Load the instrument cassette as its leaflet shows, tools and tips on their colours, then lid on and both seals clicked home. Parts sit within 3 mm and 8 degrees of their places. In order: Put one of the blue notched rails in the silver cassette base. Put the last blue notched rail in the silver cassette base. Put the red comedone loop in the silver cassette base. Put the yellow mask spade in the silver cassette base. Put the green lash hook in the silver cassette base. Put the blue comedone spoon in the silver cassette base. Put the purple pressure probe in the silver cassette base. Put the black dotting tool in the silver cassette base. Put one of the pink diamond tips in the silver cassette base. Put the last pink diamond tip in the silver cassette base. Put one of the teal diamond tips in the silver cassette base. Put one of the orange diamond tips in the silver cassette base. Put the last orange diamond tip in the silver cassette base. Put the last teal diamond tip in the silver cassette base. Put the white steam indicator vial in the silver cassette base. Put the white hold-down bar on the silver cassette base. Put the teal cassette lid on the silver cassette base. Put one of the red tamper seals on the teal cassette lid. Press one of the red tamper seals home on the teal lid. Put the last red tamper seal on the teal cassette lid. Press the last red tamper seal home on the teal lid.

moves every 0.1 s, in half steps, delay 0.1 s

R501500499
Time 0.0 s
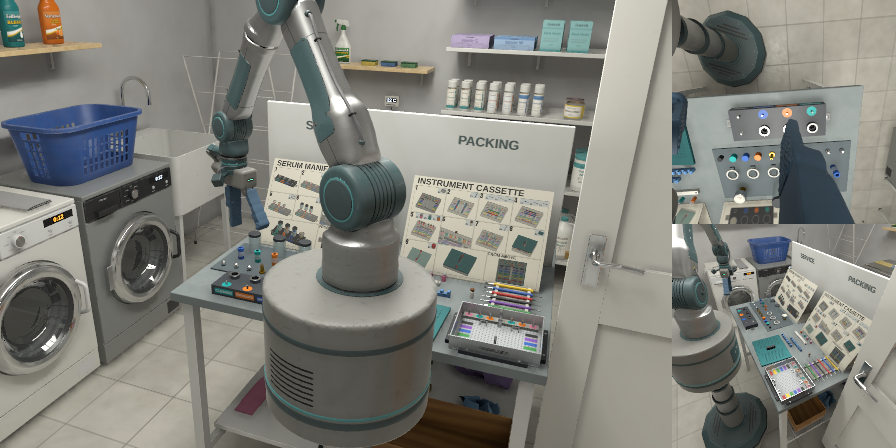C522 R442642590501600499426501567090e480503544

R501504499
R501516499e500516500
R501532496e501532499
R501546496e500544500
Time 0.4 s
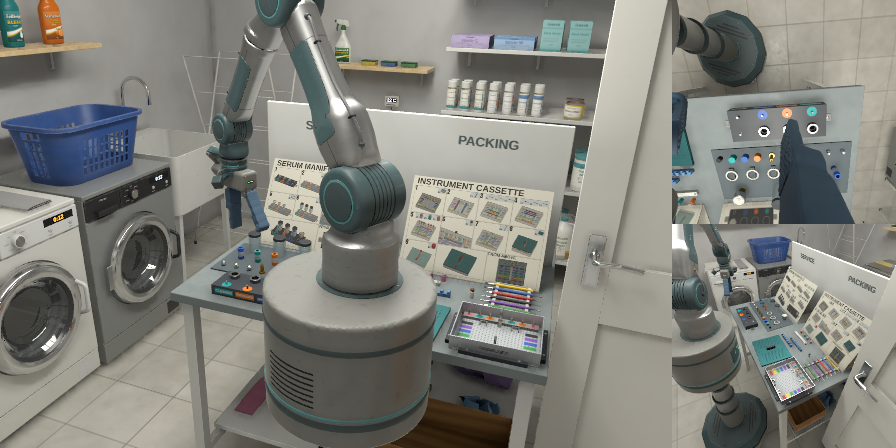C522 R442644590501600499426501567090e480505545

R501552499e496548504
R501552499e496546504
R501546499e499542501
R503540497e501540499
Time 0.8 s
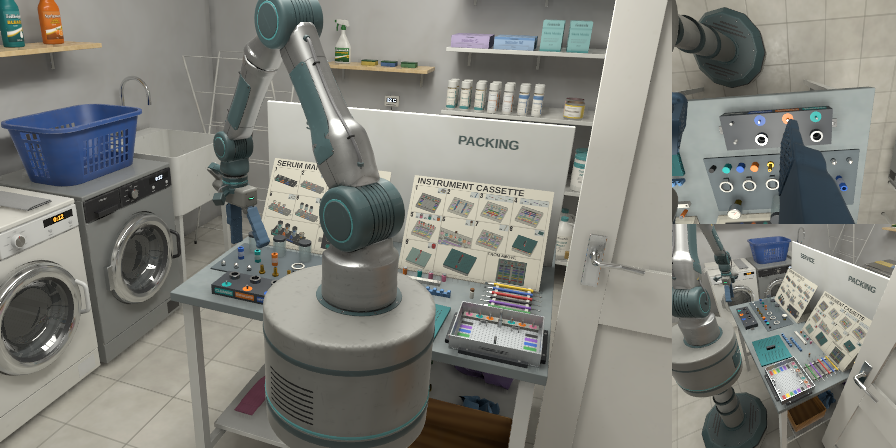C522 R442655590501600499426501567090e479515545

R501540499e501540499
R501540499e500542500
R500544497e500542500
R500542497e501542499
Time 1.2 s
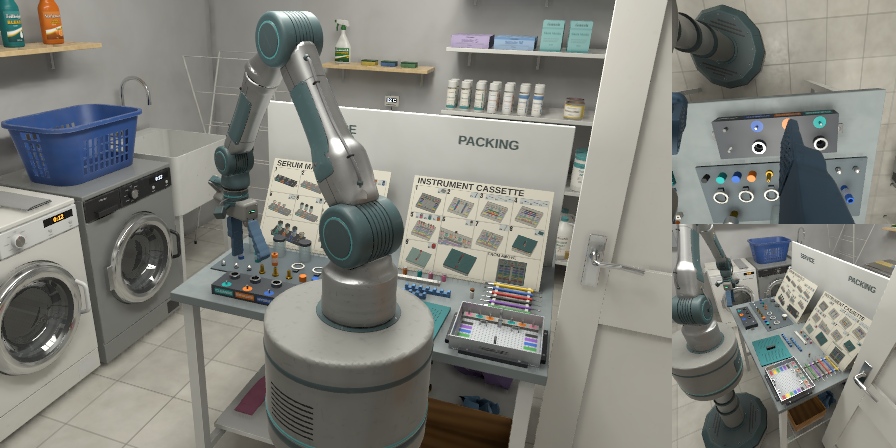C522 R442664590501600499426501567090e480523545

R501532499e505538494
R501516499e507524493
hold
hold
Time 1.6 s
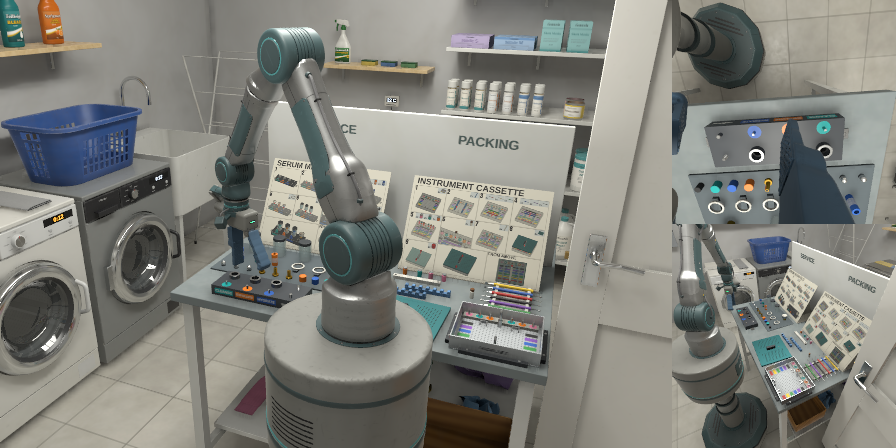C522 R442669590501600499426501567090e480531544

R501502499
hold
hold
B495499494
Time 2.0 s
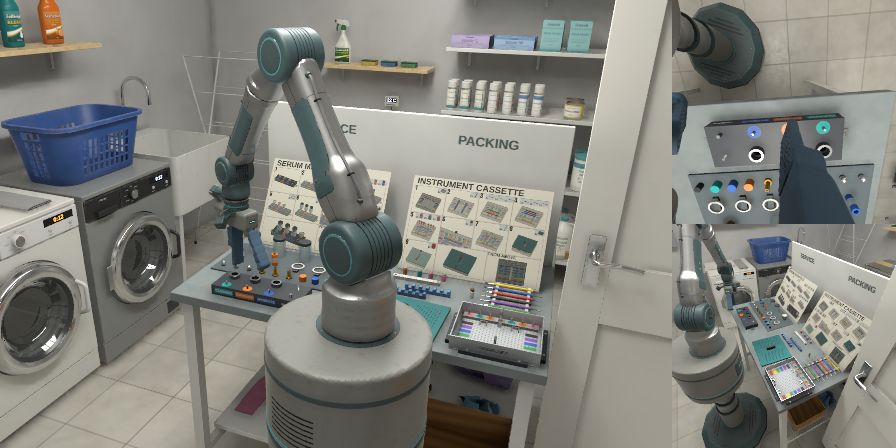C522 R442669590501600499426501567090e480531544

B484496479
B471493462
B464492453
B466493456
